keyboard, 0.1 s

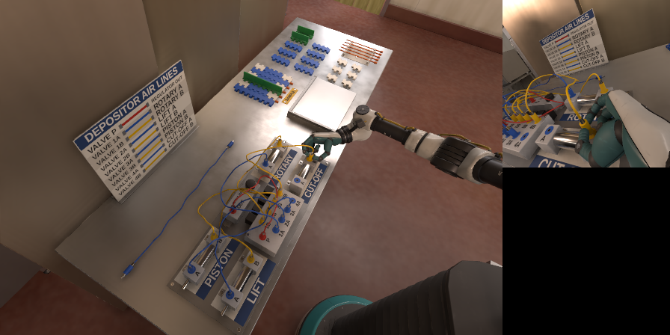R 264 784 610, -49 46 -74, -86 -9 50, 1, tips 20 35 106, 19 58 108, 6 44 63, -11 43 56, -22 42 51. Base. Camera 1688, 6 81 58, 100 -7 0

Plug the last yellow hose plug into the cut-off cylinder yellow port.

> d1 f1 s1 x1
